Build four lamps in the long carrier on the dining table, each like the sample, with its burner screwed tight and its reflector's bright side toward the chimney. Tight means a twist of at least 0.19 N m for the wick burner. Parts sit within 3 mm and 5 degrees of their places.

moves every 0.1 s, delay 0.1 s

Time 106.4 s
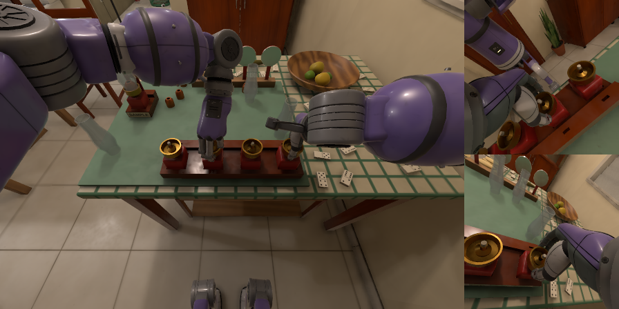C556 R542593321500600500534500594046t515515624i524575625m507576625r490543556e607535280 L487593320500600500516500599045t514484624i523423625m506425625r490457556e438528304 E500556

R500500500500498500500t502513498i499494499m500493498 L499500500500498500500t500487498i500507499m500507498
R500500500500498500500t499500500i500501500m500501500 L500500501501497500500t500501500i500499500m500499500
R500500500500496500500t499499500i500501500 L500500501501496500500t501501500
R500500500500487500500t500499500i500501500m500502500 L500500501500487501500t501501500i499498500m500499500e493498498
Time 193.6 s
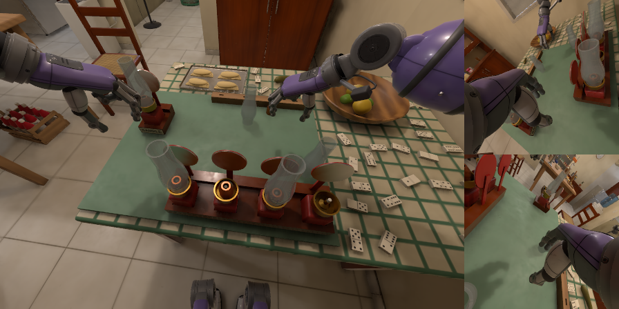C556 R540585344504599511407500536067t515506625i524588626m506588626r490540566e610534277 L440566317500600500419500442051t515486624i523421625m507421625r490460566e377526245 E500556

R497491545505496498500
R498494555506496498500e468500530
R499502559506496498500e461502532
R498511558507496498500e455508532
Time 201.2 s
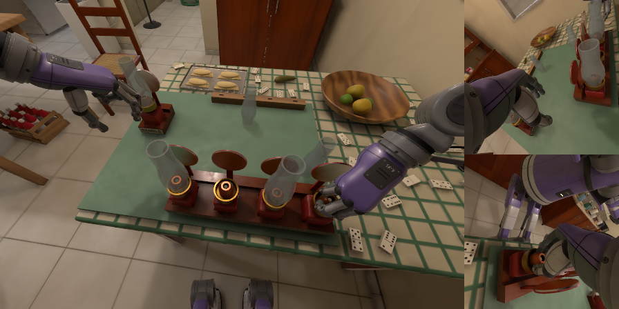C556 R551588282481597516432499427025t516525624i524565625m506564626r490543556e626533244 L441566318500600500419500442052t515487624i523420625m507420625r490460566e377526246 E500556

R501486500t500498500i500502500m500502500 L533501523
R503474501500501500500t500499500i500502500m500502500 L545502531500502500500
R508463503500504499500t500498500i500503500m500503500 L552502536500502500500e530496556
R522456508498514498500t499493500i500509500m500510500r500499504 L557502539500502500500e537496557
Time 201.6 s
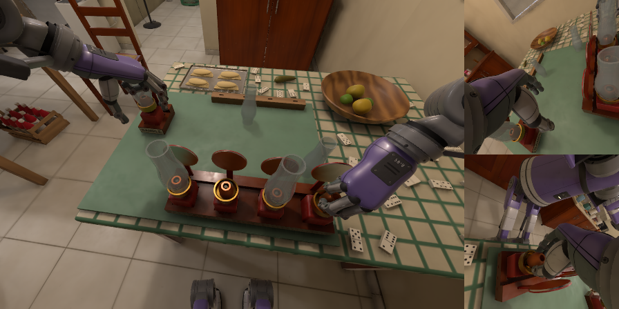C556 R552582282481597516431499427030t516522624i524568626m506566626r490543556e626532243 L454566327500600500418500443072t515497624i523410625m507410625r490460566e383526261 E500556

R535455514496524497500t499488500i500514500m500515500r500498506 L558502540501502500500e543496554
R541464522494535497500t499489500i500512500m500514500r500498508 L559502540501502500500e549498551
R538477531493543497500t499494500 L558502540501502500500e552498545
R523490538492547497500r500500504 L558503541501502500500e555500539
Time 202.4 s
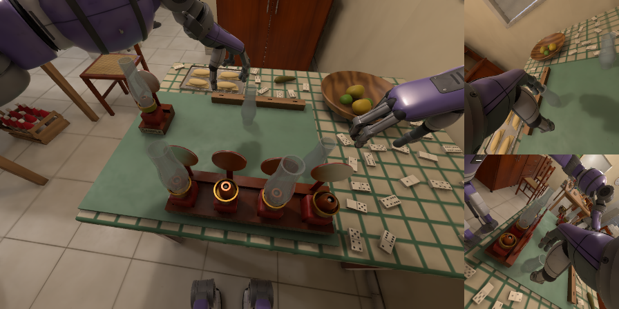C556 R568564305501600506402500518058t515510624i524582626m506583626r490540565e627527237 L501568360500600499414499448072t515497624i523410625m507410625r490460566e426525300 E500556

R475528523498520502500 L531515523501501500500
R485527510500509501500 L516517512
R493520503501503500500 L505516505
R498510500 L499509501
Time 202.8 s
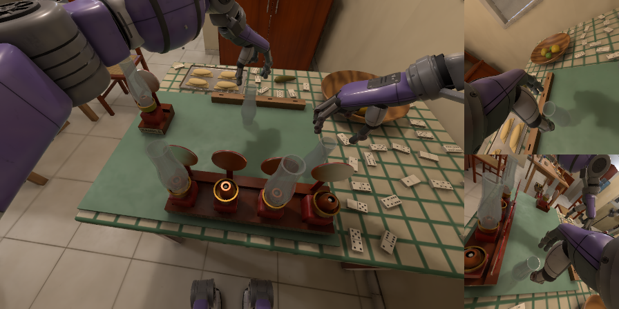C556 R558572315500600499413500550058t515510624i524583626m506583626r490541566e625531247 L515573370500600499413499450072t515497624i523410625m507410625r490460566e446528304 E500556

L499503500
L499500500501500500500
hold
hold
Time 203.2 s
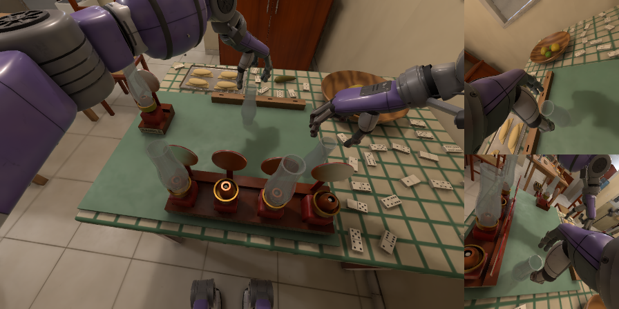C556 R558576316500600500414500551058t515510624i524583626m506583626r490541566e625531247 L516576370500600500413500450072t515497624i523410625m507410625r490460566e446530304 E500556

hold
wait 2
L500500499
hold
hold
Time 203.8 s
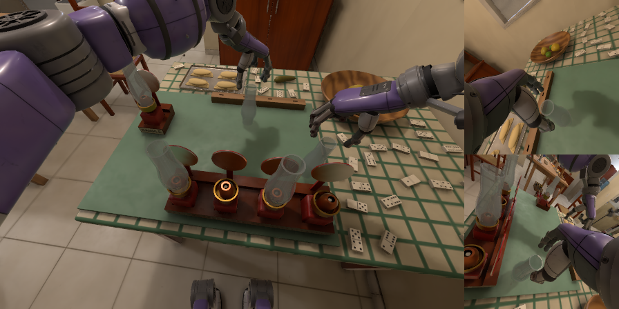C556 R558576316500600501414500551058t515510624i524583626m506583626r490541566e625531247 L515576370500600500413500450072t515497624i523410625m507410625r490460566e445530304 E500556

hold
R500508500t500505500i500495500m500494500 L500513500t500494500i500505500m500506500
R500516500 L500525501t500489500i500511500m500511500
R500520500t500505500i500495500m500494500 L500526501t500488500i500512500m500512500
R500520500t500504500i500495500m500494500e500501500 L500518500t500489500i500512500m500512500
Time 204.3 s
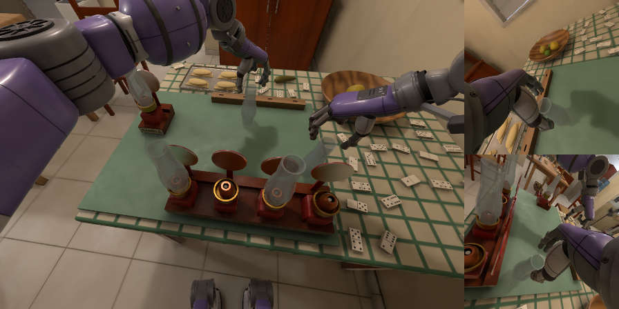C556 R558579316500600501414500551051t515513625i524579626m506579626r490541566e625532247 L515581370500600500413500450062t515492624i523415625m507415625r490460566e445532304 E500556

R500515499t500504500i500494500m500494500e500499500 L500509500t500490500i500512500m500512500
R500509500t500504500i500494500m500494500 Lt500491500i500512500m500512500
Rt500504500i500494500m500494500 Lt500491500i500505500m500505500
R500501500t500505500i500494500m500494500 Lt500498500i500505500m500502500
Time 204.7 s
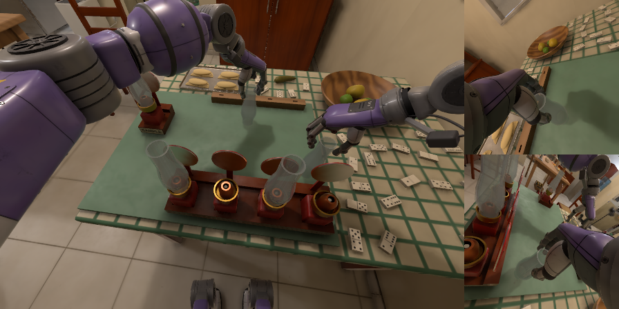C556 R558585315500600500414500550039t515518625i524572626m506572626r490541566e625532247 L515586370500600500413500450034t515480625i523430626m507430625r490460566e446535304 E500556

Rt500505500i500494500m500494500 Lt501496499i500502499m499502499r500500499
Rt500500499i500493500m500498500 L500499500t501491498i499505499m499506498r500500497
Rt500506499i499497499m500497498 L500495500t501486497i499506498m499507497
Rt501512497i499496498m500495497r500500497 L500488499r500500497
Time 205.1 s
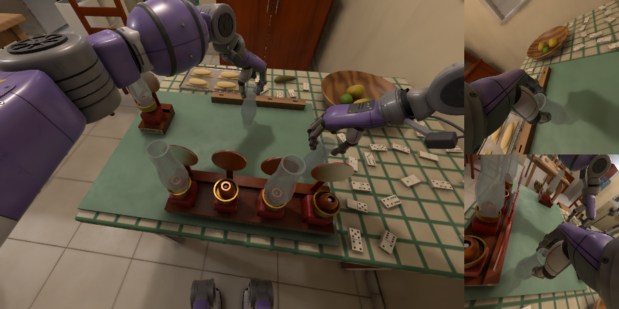C556 R558586315500600501414500550033t515519625i524567626m506567626r490541566e625533247 L515586370500600500413500450032t515479625i524432625m506432625r490460565e446535304 E500556

Rt502518497i499495498m500494497 L499477495500501500500t501485497i499509498m500508498r500500497
R500500500i499494498r500500497 L497469489500502500500
Ri499492498m500493498r500500497 L495460479500504500500r500500497e479477498
R500499500t501515497 L493458470500506500500r500500497e472475495
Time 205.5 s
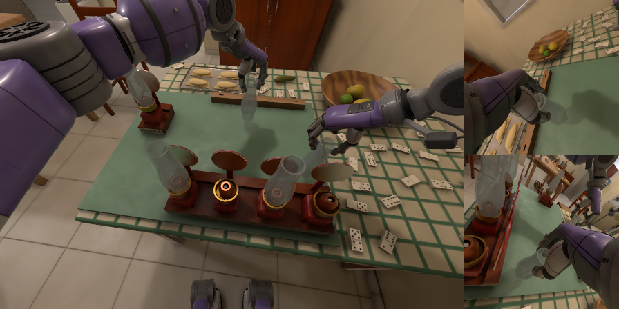C556 R558586315500600501414500550031t515521624i524567625m506567625r490541563e625533247 L515578368500600500413500451031t515479624i523433625m506432625r490460561e443531304 E500556

R500492500r500500497 L491457461499508500500e470476493
R500483500 L490459456499509500500i499507498r500499497e470479491
R499472499r500501497 L489460452499510500500
R499464498499499500500 L489463450499510500500
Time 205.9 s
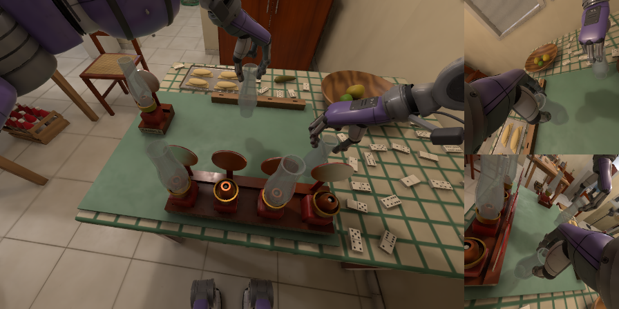C556 R558583316500600501414500551031t515521624i524567625m506567625r490541560e625532247 L512560353500600501408500461031t515479625i523433625m506433626r490459558e430521301 E500556

R499451498500498500500 L488464449499510500500r500499499
R499442496500497500500r500501498e500495503 L488466449499511500500e477484487
R498435492500494500500e498488510 L488467448499511500500e479484486
R497435487499491500500 L488468446499511500500e479487486
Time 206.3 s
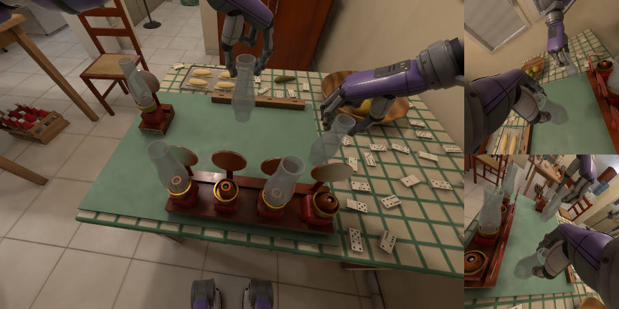C556 R557564315500600501413500548031t515521624i524567625m506567625r490542557e625529248 L507546332500600501403500474031t515479625i523433625m506433626r490458556e419515296 E500556

R496437481500486500500 L488473445499511500500e480490486
R494445472499480500500 L488477444499512500500e482489486
R492465461499472499500 L488489445499512500500
R490484453500466500500 L488499447499511500500
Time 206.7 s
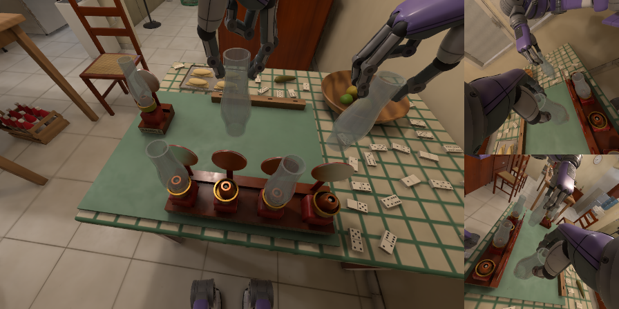C556 R556538306500600501405500531031t515521624i524567625m506567625r490542556e623523253 L502534310500600501401500490031t515479625i523433625m506433626r490458556e411510290 E500556

R489507451499464500500 L490517457499509500500
R490524454499466500500 L493530469499506500500
R493536467499475500500 L496537482499504500500e488518495
R496539481499486500500 L498536492e493515497
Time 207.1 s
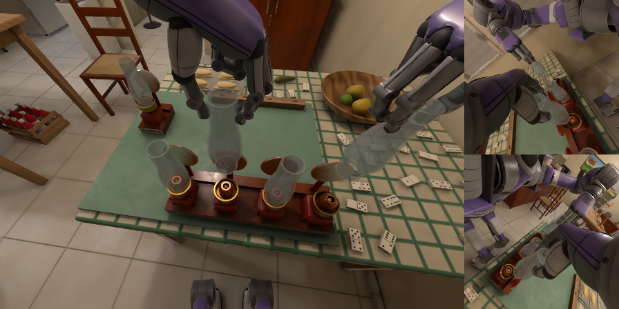C556 R552538287500600501402501483031t515521624i524567625m506567625r490542556e624523252 L498539292500600501400500502031t515479625i523433625m506433626r490458556e404513286 E500556

R499531493 L500526498
R500520498 L501516499t500485496r500499500
R500510500 L500507500
hold
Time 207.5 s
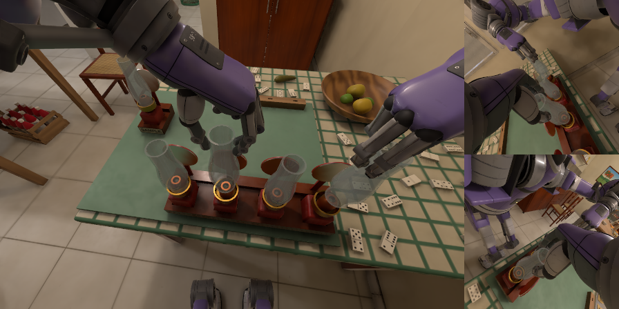C556 R551550282500600501404501471031t515521624i524567625m506567625r490542556e625526247 L498550289500600500400500504031t515479624i523433625m506433626r490458556e402518285 E500556

L500500500
hold
R500501500 L500501500
R500506500500500501500 L500507500
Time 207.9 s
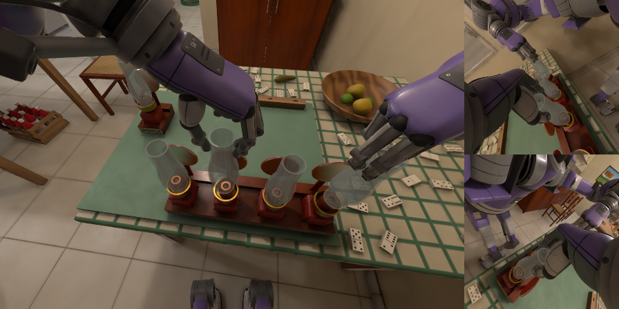C556 R551551282500600500404500471031t515521624i524567625m506567625r490542556e625526247 L498551289500600500400500504031t514478624i523433625m506432626r490457556e402518285 E500556

R501513500501501501500 L500514500501500499500
R501518500 L500518499
R500519500 L500519500
R500517500 L500517500
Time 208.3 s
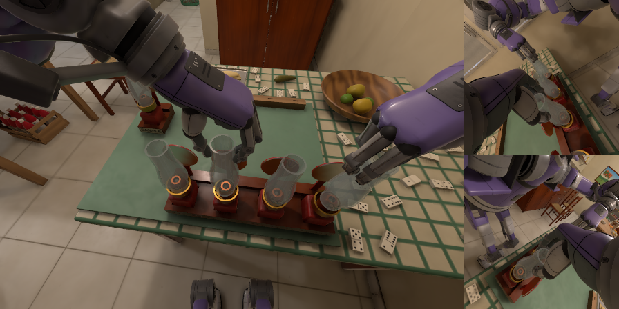C556 R551555282500600501404500472031t515521624i524567625m506567625r490542556e626527244 L498555289501600501400501504031t514478624i523433625m506432626r490457556e401521284 E500556

R500513500 L500513500
R500508500 L500508500
R500504500 L500504500
hold
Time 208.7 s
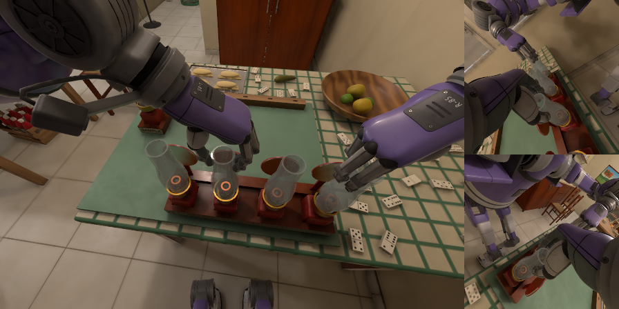C556 R551562282499600501404500472031t515521624i524567625m506567625r490542556e626528243 L498562289501600501400501504031t514478624i523433625m506432626r490457556e400524284 E500556

hold
L500500500
hold
R500500500t500511498i499494499m500495498r500501500 Lt501489498i499506499m500506498
Rt500504500i500498500m500498500r500501500 Lt500496500i500502500m500502500
R500498500t500499500i500501500m500501500r500499500 L500498500t500501500i500499500m500499500
R500495500t500499500i500501500m500501500r500499500 L500493500t500501500
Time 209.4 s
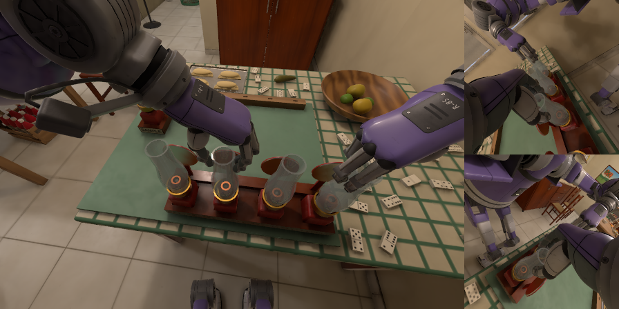C556 R551562282499600501404500472031t515521624i524568626m506567626r490543556e626528243 L498562289501600501400501504031t514479624i523433626m506432626r490457556e400524284 E500556

R500490500t500499500i500502500m500502500 L500486500t500501500i500498500m500498500
R500483500t500498500i500503500m500502500 L499475500t500502500i500497500m500498500e501483499
R500478501500501500500t500495500i500507500m500507500r500500502 L495469502500499500500t500505500i500493500m500493500r500501502
R502478508500506500500t500493500i500510500m500511500r500499505 L479474511500493500500t501507500i500490500m500490500r500501505
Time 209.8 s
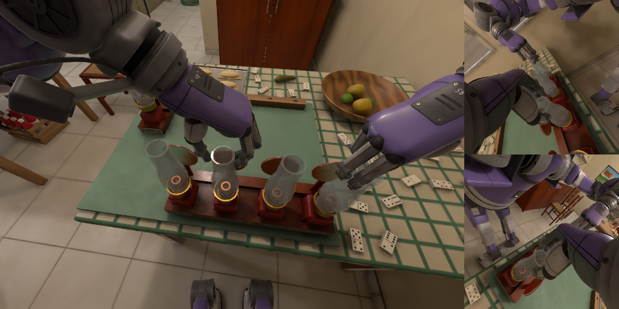C556 R551558282499600501404500472036t515519625i525570626m506569626r490542556e626527244 L497557289501600501400501504036t514481624i524431626m506430626r490457556e400521284 E500556

R504482517499513500500t500496500i499508500r500499505 L461484519499487501500t501504500m500492499r500503506
R507493530499521500500t500499500r500499506 L448492526499483501500t501501500r500502506
R509504541500528500500r500499505 L443495528500481500500r500501505
R512512547500533500500 L441496529500480500500e472504456
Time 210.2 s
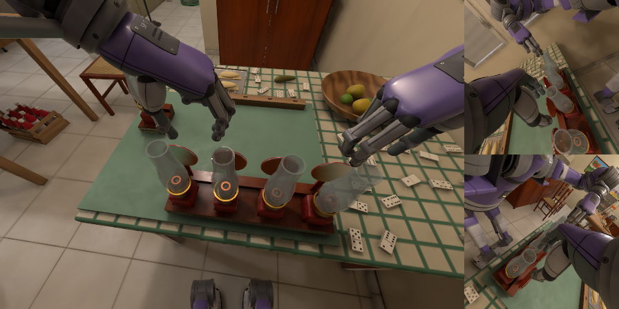C556 R553551289500600501401500489051t515513625i524579626m507580626r490541562e625527246 L484549296500600501401500488051t515486624i524421626m506421625r490460562e391520274 E500556

R512513548500535500500r500500502 L441495529500481501500r500500502
R512516546500533500500r500500501 L442495530500481501500
R510518541500529499500e500501505 L444497528499481501500
R507519531501522499500 L452497524500484501500
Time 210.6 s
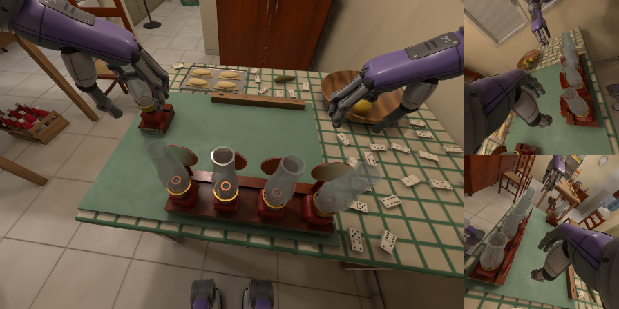C556 R557556306500600500405500530051t515514625i524580626m507580626r490540565e625528247 L462547307500600501407501464050t515486624i524421626m506420625r490460565e381522257 E500556

R505519521501515500500 L461497519500487500500
R503517511501508500500 L473498513500491500500
R502512505 L483499509500494501500
R501506501501501500500 L492499505
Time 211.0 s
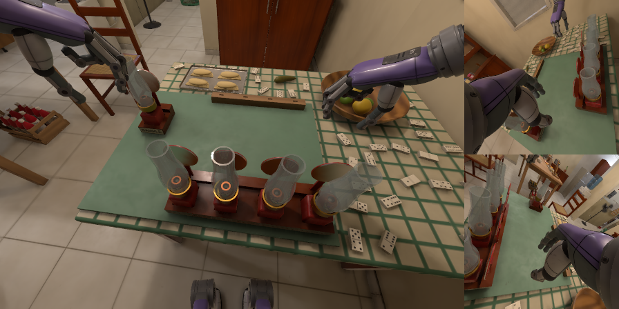C556 R560564318500600500417500556051t515514625i524580626m507580626r490540566e625529249 L442546316501600500417500444050t515486624i524421626m506420625r490460566e378523250 E500556

hold
hold
hold
hold
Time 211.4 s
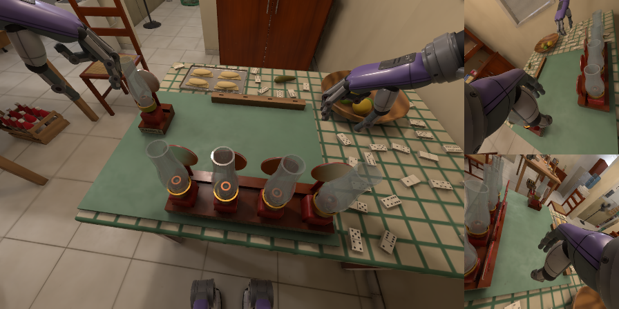C556 R560566319500600501418500557051t515514625i524580626m507580626r490540566e625529248 L440546317500600500418500442050t515486624i524421626m506420625r490460566e378523250 E500556

hold
hold
hold
hold
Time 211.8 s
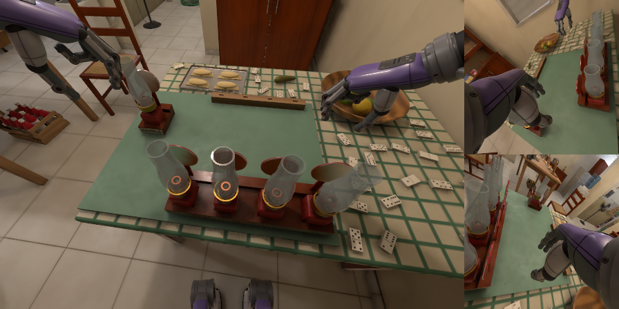C556 R560566319500600501418500557051t515514625i524580626m507580626r490540566e625529248 L440546317500600500418500442050t515486624i524421626m506420625r490460566e378523250 E500556

hold
hold
hold
hold
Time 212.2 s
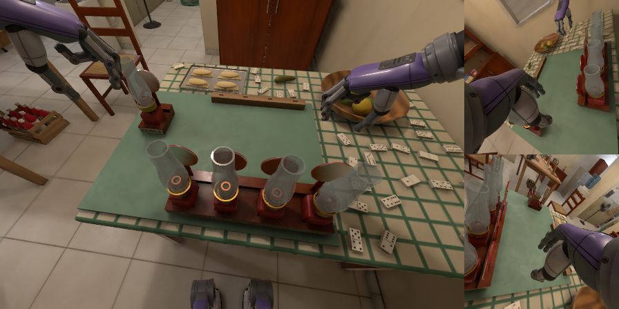C556 R560566319500600501418499557051t515514625i524580626m507580626r490540566e625529248 L440546317500600500418500442050t515486624i524421626m506420625r490460566e378523250 E500556

done
